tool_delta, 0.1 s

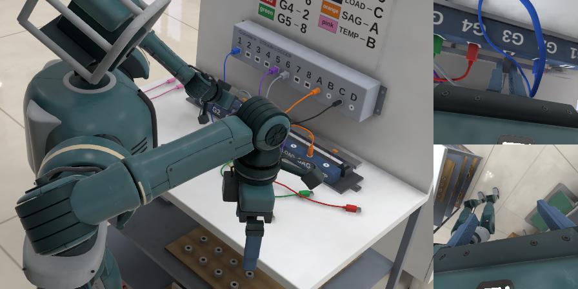R 104 679 749, 0 100 0, 5 0 -100, 110. L 141 1011 1714, 57 57 58, -71 0 70, 13. Base. Camera 1090, 5 56 82, 100 -8 0

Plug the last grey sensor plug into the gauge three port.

R500500500 L504501502500501500487 B500500500
